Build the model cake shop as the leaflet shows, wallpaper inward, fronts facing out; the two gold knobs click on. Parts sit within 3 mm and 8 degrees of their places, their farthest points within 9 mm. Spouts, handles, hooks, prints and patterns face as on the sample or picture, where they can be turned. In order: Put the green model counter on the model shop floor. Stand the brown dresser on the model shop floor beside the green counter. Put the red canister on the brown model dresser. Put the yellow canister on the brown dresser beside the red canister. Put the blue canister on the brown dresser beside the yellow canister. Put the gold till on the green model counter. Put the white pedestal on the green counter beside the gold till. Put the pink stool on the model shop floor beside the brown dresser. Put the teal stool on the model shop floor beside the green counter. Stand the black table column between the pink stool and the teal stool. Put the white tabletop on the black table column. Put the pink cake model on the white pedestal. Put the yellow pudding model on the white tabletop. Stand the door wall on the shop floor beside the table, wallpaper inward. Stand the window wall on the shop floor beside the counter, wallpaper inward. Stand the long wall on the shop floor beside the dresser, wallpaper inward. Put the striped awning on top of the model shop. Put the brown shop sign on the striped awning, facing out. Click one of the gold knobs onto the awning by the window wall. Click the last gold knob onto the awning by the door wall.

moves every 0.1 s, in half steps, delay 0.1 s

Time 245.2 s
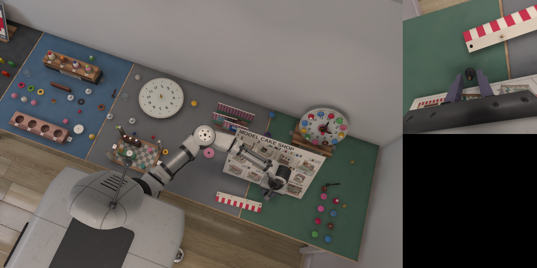C570 R589907326495598483406501534030e511832369

R500500500
R500500500500500500470
hold
hold
hold
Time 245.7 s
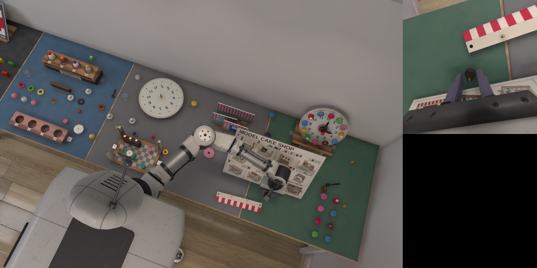C570 R589907326495598483406501534026e511833369

hold
hold
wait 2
R500478500e498480501
R498456501
